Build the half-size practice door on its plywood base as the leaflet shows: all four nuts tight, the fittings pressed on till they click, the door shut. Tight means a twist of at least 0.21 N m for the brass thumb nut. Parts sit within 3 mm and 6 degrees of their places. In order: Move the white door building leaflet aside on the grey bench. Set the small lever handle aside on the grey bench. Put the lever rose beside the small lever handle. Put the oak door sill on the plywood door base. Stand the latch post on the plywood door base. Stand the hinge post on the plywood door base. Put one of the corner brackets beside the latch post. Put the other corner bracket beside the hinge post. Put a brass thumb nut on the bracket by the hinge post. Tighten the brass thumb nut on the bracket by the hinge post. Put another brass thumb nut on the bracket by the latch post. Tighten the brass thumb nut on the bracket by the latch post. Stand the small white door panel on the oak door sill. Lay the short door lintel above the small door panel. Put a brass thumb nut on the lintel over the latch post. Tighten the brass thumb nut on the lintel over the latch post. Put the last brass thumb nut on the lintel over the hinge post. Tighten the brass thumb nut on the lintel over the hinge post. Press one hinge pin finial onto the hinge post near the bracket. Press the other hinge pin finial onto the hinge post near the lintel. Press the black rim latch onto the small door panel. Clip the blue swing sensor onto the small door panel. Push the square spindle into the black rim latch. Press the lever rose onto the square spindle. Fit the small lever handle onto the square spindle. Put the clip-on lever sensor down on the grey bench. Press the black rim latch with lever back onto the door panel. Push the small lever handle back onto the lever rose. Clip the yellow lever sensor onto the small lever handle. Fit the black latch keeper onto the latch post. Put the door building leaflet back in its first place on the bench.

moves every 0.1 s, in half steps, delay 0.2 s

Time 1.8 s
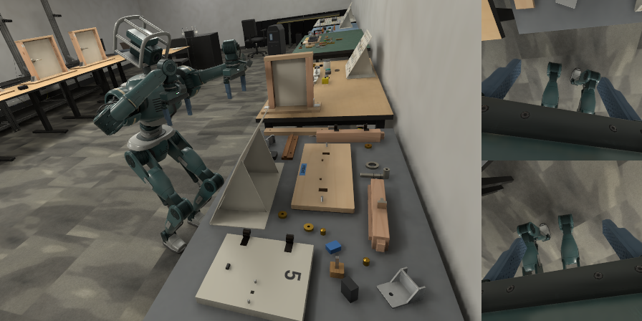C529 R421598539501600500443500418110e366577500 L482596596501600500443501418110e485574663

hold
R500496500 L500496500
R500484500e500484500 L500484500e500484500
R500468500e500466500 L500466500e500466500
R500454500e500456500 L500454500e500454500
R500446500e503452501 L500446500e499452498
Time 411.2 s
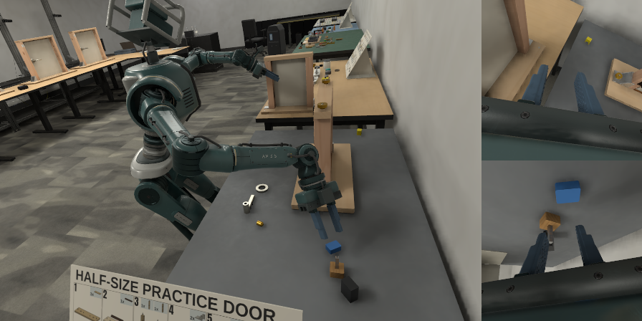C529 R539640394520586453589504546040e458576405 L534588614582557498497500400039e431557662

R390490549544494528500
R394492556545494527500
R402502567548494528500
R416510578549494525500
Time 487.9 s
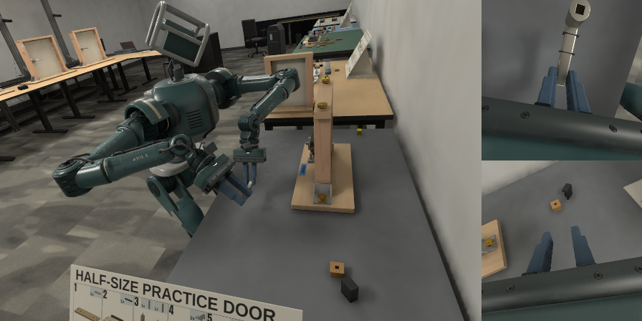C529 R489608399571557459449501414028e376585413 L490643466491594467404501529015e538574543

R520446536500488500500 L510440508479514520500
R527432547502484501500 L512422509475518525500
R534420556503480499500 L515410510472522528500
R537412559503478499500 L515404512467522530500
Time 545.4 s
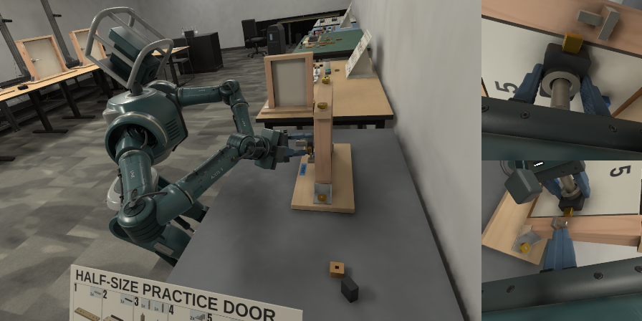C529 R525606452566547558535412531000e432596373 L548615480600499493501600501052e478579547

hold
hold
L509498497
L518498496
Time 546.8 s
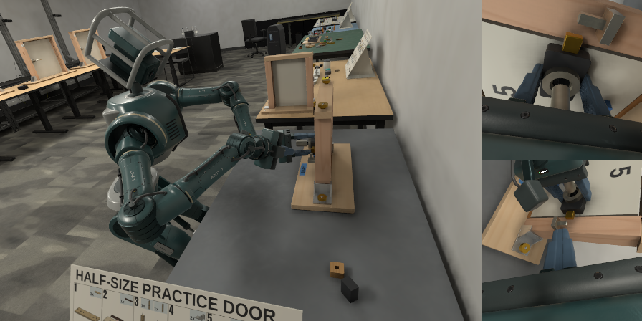C529 R525606452566547558535412531000e432596373 L551615479600499494501600501054e478580546

hold
hold
L487504504
L471504508500502500500
L467502509498510501500
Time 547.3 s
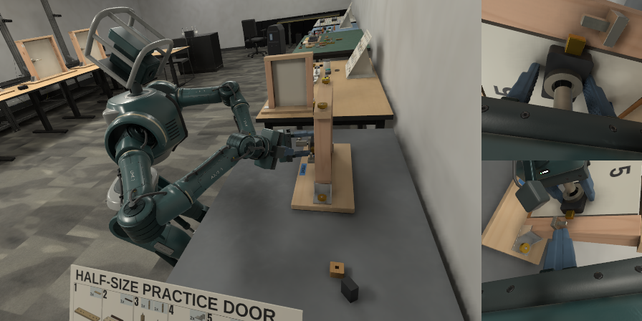C529 R525606452566547558535412531000e432596373 L551614479600498494502600500062e478580546

L473500507496520499484
L478500505494526500500
L480500504492530503479
L480500504492530503500
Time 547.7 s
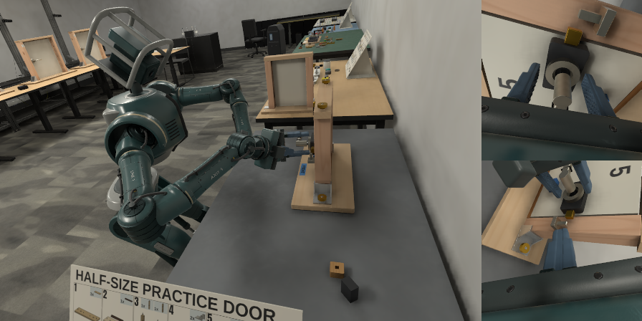C529 R525606452566547558535412531000e432596373 L545615481599498486502600499057e479579552

L481500506494526502500
L489500504497516503500
hold
L499500498500502500500
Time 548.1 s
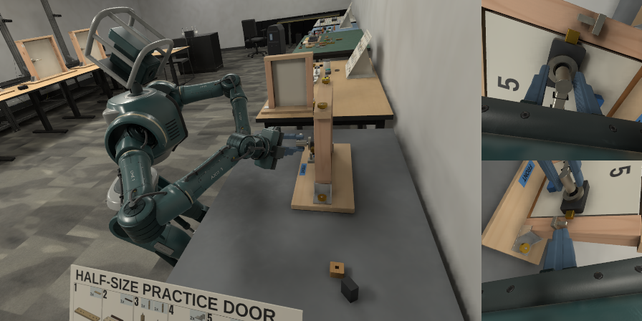C529 R525606452566547558535412531000e432596373 L540615482594499466499600494036e479576563

L500502500500500500464
L500502500500500500500
hold
hold
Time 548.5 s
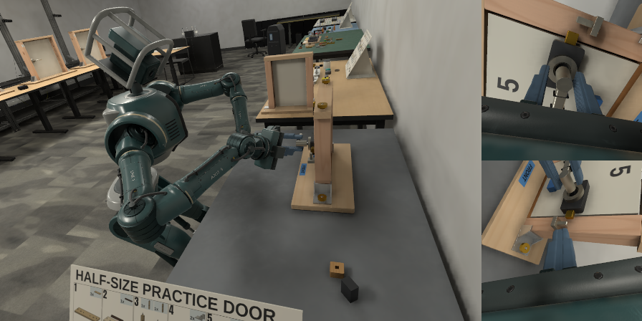C529 R525606452566547558535412531000e432596373 L540615482593499463498600493033e479576565

hold
hold
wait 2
L500498500508500497500
L500498500513498496500
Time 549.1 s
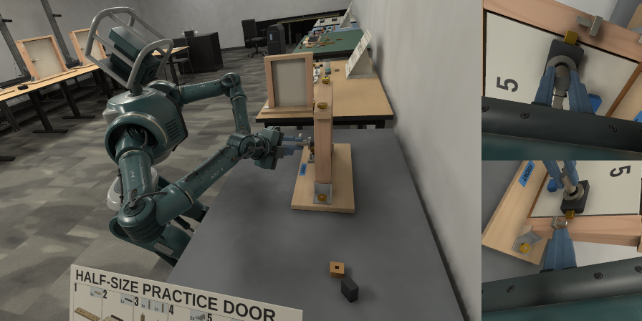C529 R525606452566547558535412531000e432596373 L540615482593499463498600493020e479576565

L500500500515498493500
L501500502515498493500
L504498499
L508498497502500499500e499492492
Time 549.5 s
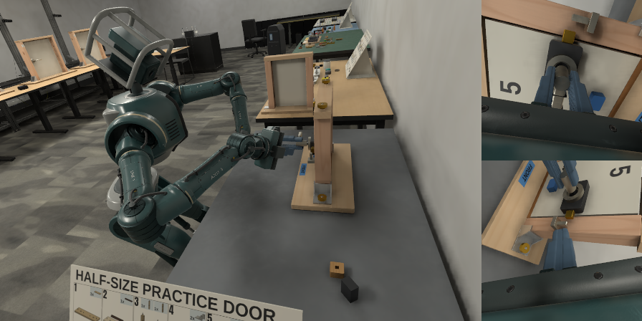C529 R525606452566547558535412531000e432596373 L540615482593499464502600502020e479575563

hold
hold
hold
R508506512 L504500499498500501500
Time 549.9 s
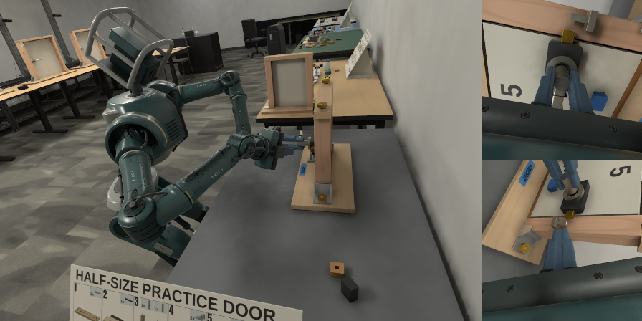C529 R525606452566547558535412531000e432596373 L541615482593500464502600505020e479573562

R519516525 L508500497
R531526536 L508498499496500499500
R535530543502500499500 L506498500
R536530545 L504498501498500501500
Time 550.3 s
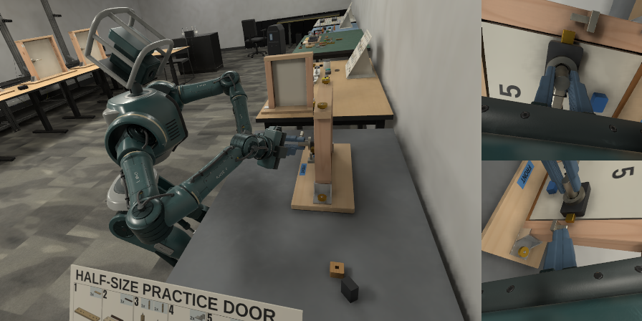C529 R528608456566547558535412531000e435599375 L542615481593500464502600503020e479573562

R535526541
R529520530499500498500
R523514520
R521512512
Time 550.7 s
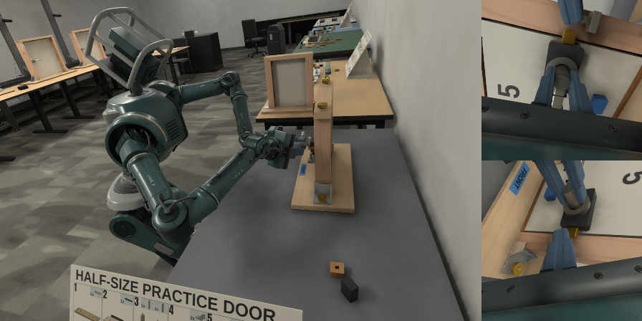C529 R536614465566546559535411530000e445607383 L542615481593500464501600502020e479574562

R520510510
R516504505
R511500501
hold
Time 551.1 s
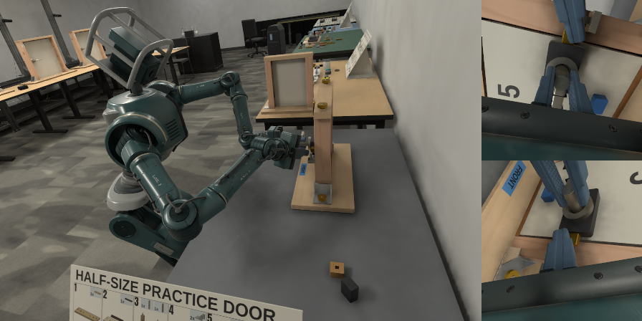C529 R540617468566546559534411531000e449610387 L542615481593500464501600502020e479574562

hold
R500500500
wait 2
L494498502
L489498504
L485500505
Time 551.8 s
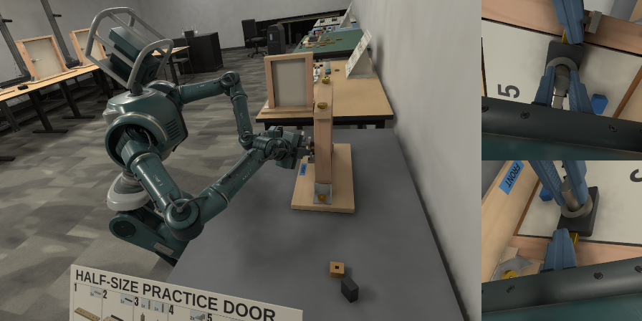C529 R541617467566546559534411530000e450610387 L542615481593500464501600502020e479574562

L485500505
L485500505
L485500505
L487500504
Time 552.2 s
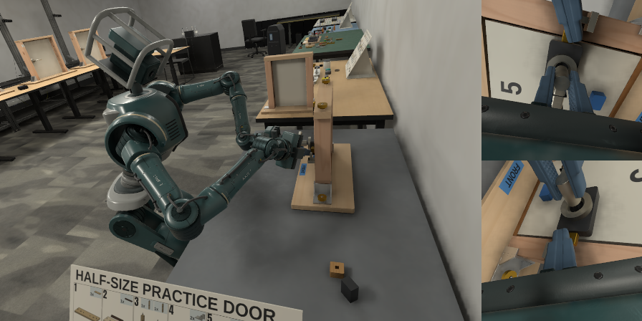C529 R541617467566546559534411530000e450610387 L539615482593499464501600502020e479574563

L487500504
hold
hold
L499500498
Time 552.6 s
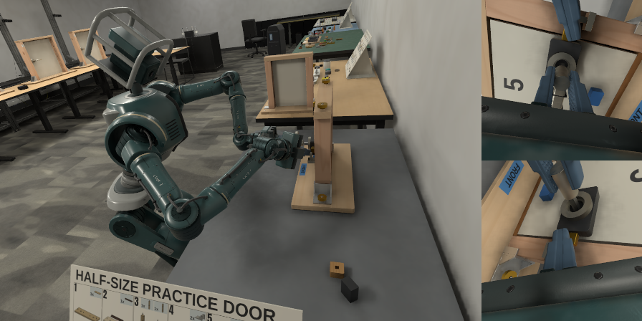C529 R541617467566546559534411531000e450610387 L536615483593499464501600502020e479574564

hold
hold
L500500500
hold
L500502500
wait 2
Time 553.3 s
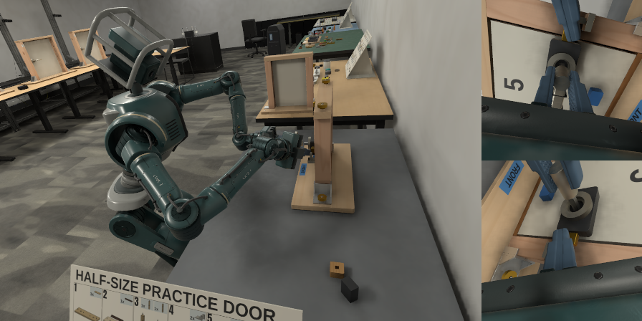C529 R541617467566546559534411531000e450610387 L536615483593499464501600502020e479574564

hold
R489498499 L502504499
R477494495 L506510498
R468484481 L508508497
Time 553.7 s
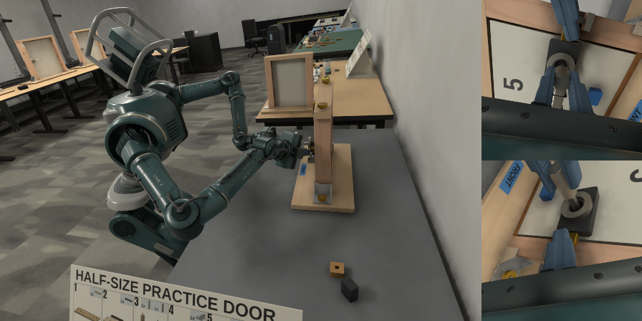C529 R541617467566546559534411530000e450610387 L536615483593499464501600502020e479574564

R466474467 L511502496e501500489
R464470461 L513500496e500496494
R464470461 L511500496e500498494
R465472463 L506500498
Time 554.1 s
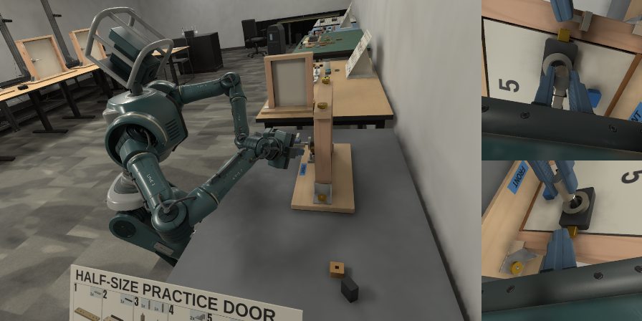C529 R534613463567546559534411530000e444607382 L538617482593499464502600502020e479575563

R467474465
R473478471
R480484479
R491492491
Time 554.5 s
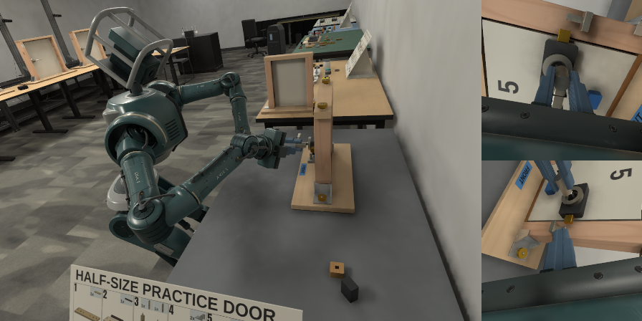C529 R527607455567546559534411531000e435599375 L539617482593499464502600502020e479575563

hold
hold
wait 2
R502502499
hold
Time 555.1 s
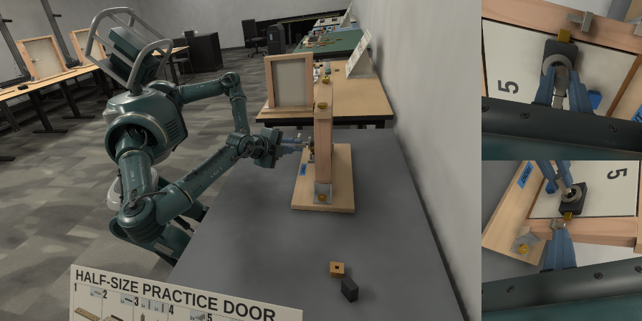C529 R525605453566546559534411531000e432596373 L539617482593499464501600502020e479575563

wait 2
L499498503
L493496504499500498500
L492492503
L497492499
L502492499
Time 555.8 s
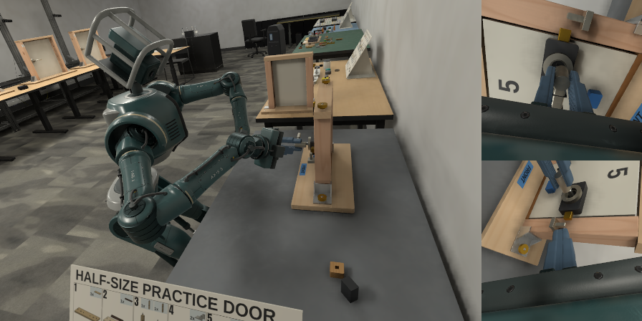C529 R525605453566546559534411531000e432596373 L538616482593499464502600502020e479575563

hold
hold
hold
L502502499502500499500
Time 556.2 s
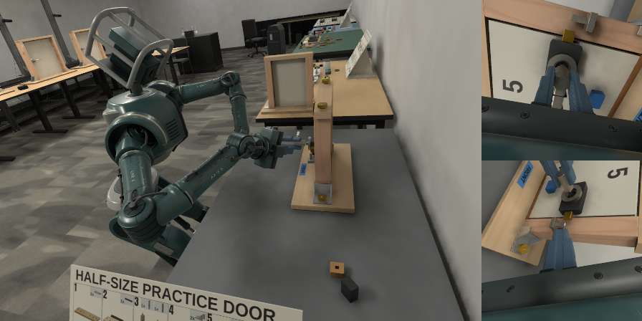C529 R525605453566546559534411531000e432596374 L538615482593498464502600501020e479574563

L505502496503498501500
L507500496
L507500496500500500500
L506500498
hold
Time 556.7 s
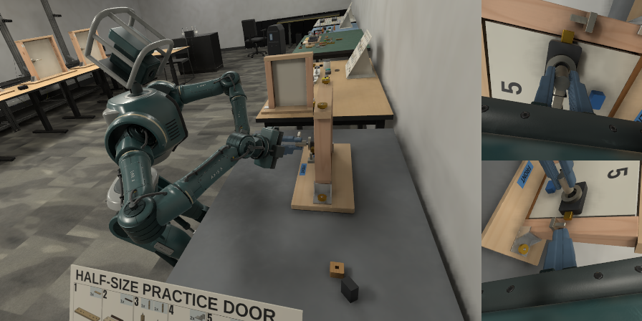C529 R525605453566546559534411531000e432596374 L539615482594499465502600503020e479574563

hold
hold
L506498500
L510498499
L512500498
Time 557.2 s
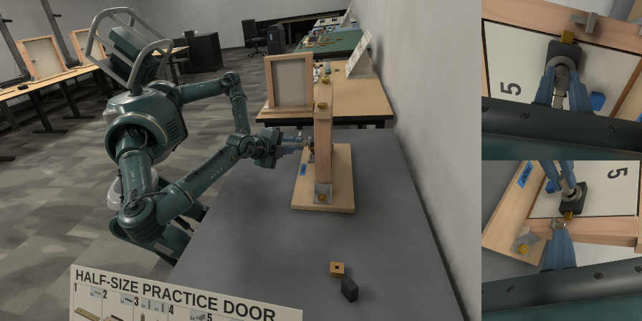C529 R525605453566546559534411531000e432596374 L540615482593499464502600502020e479574562

L511500496
L508498497
hold
hold
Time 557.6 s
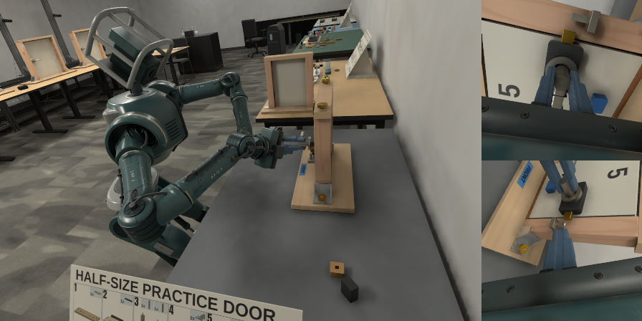C529 R525605453566546559534411531000e432596374 L542615481593499464502600502020e479575562

hold
L504500499
L509500497
L511500496
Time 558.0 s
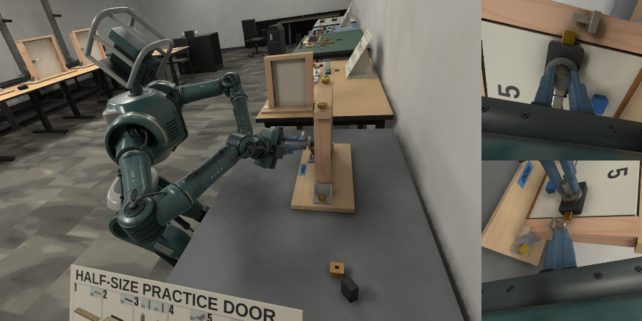C529 R525605453566546559534411531000e432596374 L543615481593499464502600502020e479575562

L514498497
hold
hold
L508500499
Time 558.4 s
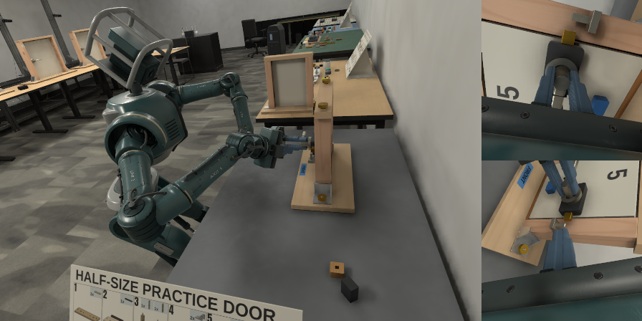C529 R525605453566546559534411531000e432596374 L543615481593500464501600503020e479575562

L506500500
L504500501e500498494
L504500499499500498518e500496494
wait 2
L500502500
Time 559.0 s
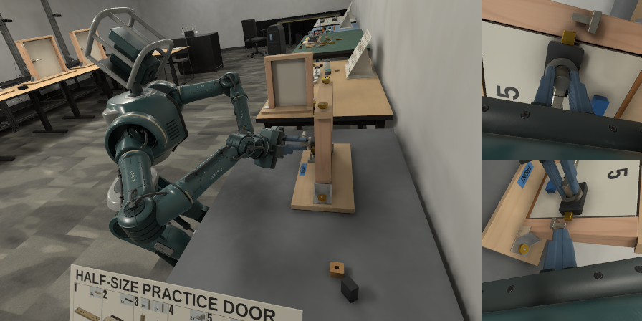C529 R525605453566546559534411531000e432596373 L543615481593499464502600502021e479574561

hold
hold
L500500500
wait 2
L485500505
L466500511500500500505
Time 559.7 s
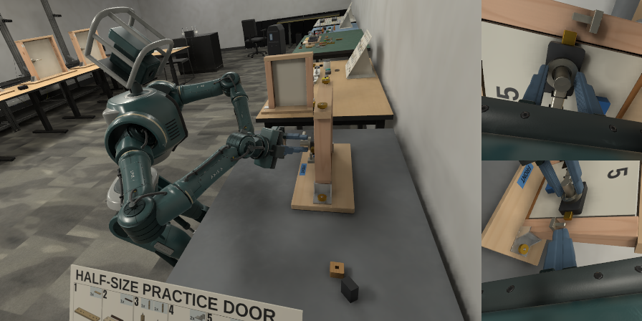C529 R525605453566546559534411531000e432596373 L544615481593499464502600502038e479574561

L453500516499500503500
L444502523498500507507e497488524
L439508539494502525500e492472551
L434512556488504546500e484462583
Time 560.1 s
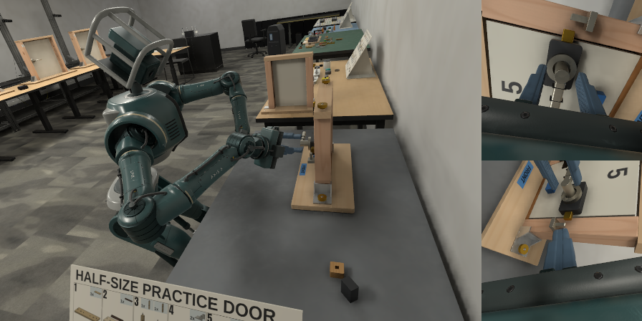C529 R525605453566546559534411531000e432596373 L538615483593499464501600502043e479574564

L429512566485502558500e475460595
L425514571487500561500e465458598
L429520572487496563500e458458596
L439522575488494565500e449458589
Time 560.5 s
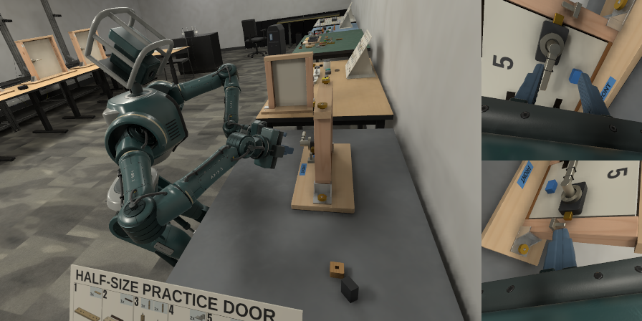C529 R525605453566546559534411531000e432596374 L523617494589523462473596495050e475567579

L452526577490490565500e446458579
L465530579492486564500e446458565
L480538580494484563500e449458549
L496540582496482563500e458476539
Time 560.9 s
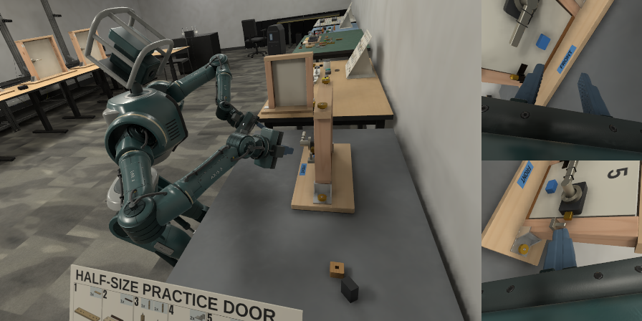C529 R525605453566546559534411531000e432596373 L510622510572558462433573485050e465558598

L513540584499478561500e475500532
L524544585503476560500e492516520
L524544578506478555500e505526509
L521540569506480549500e513526500
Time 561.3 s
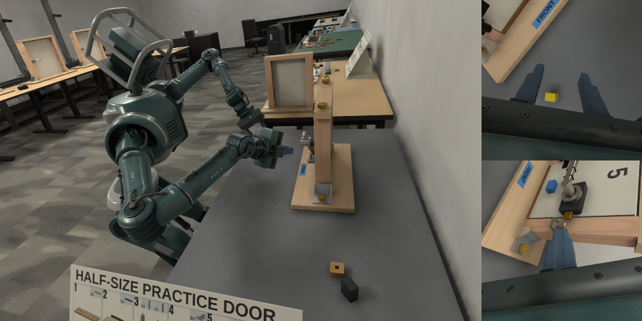C529 R525605453566546559534411531000e432596374 L509630528544584468411536472050e457554607

L515528552506484536500
L509518535504490524500
L506510517504496511500
L502504506501498504500
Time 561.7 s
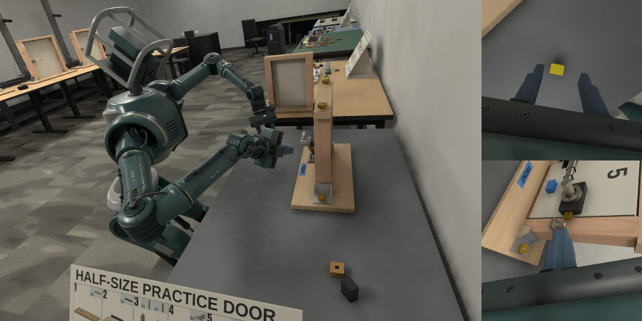C529 R525605453566546559534411531000e432596373 L513639542516596475409504459050e458559608

hold
hold
L501512497
L503526495
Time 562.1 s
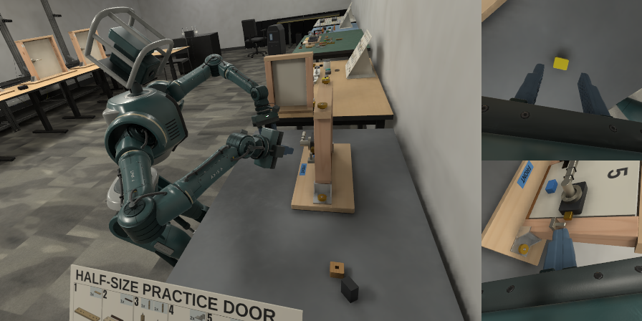C529 R525605453566546559534411531000e432596373 L514640545511597476410500457050e459560608

L503540495
L503546495502498499500
L503546495
L502544493
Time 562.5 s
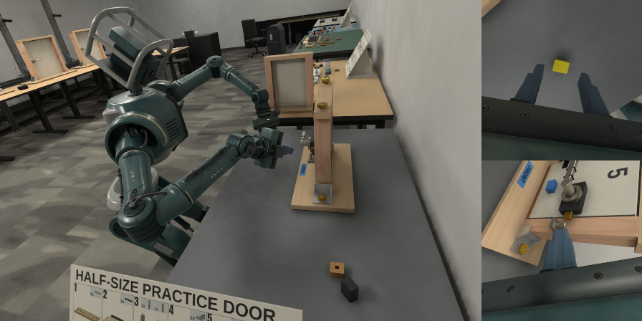C529 R525605453566546559534411531000e432596373 L514645544511597476410500457050e461563607

L503536495
L501526497e504526501
L502514499
L500506500
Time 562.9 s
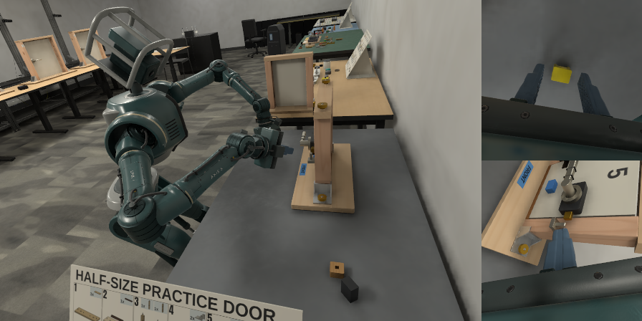C529 R525605453566546559534411531000e432596373 L515654543511597477410500456050e464567605

hold
hold
hold
L500498500500500500460
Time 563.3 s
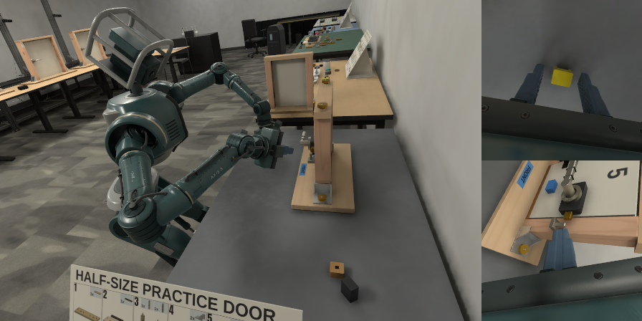C529 R525605453566546559534411531000e432596374 L515656543512597477410501456050e464570605

L500498500500500500460
L500500500500500500460
L500500500500500500461
hold
hold
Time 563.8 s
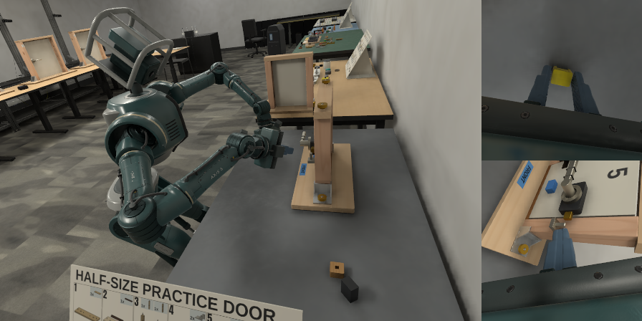C529 R525605453566546559534411531000e432596374 L515656543512597477410501456026e464570605

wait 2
L500484500
L500466500
L500448500
L501442502
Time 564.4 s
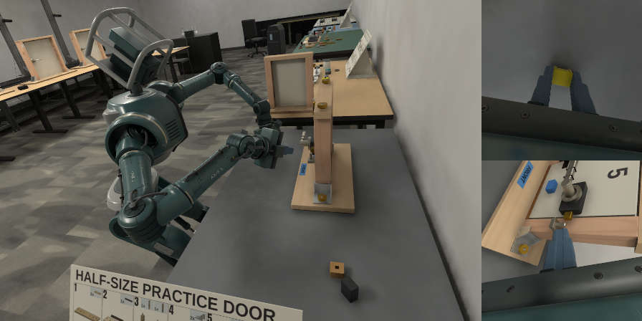C529 R525605453566546559534411531000e432596374 L515655542512597477410501456025e464569605

L500448500
L500462500e492480503
L500482500e497486499
L500494500
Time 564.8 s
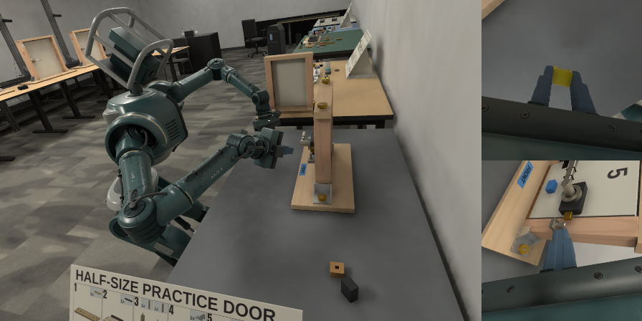C529 R525605453566546559534411531000e432596374 L515643543512597477410501456025e461565607

hold
hold
L504490486494508487500
L508476468491516473500
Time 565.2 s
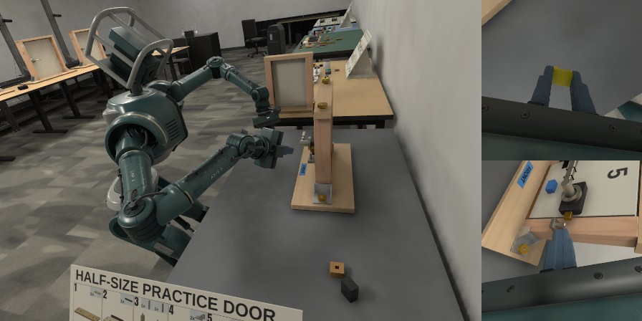C529 R525605453566546559534411531000e432596374 L515641543512597477410501456025e461563607

L511460452489524460500
L512450441487528449500
L513446437487528443500e487482506
L513446437490528440500
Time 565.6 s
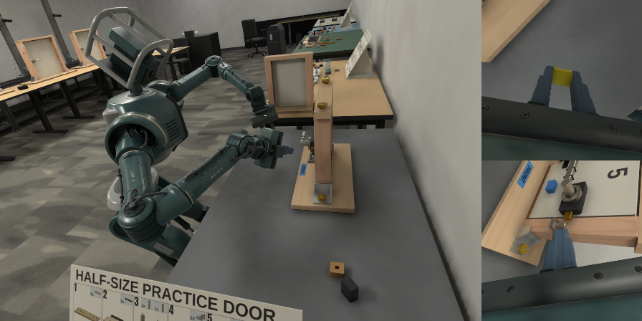C529 R525605453566546559534411531000e432596374 L517635535529590469407519468025e459562609

L511448433492526439500
L509454434496524438500
L511462431500520437500
L513466430502516436500
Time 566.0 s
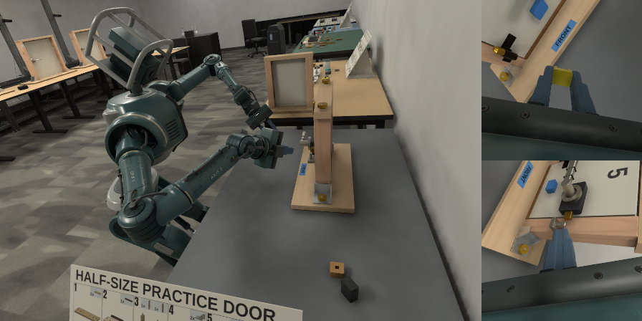C529 R525605453566546559534411531000e432596374 L519623521557569455419557484025e458560609

L513474430502514436500
L512482429503510434500
Re500498500 L511488427507506432500e540584442
L511490427508502434500e538574430
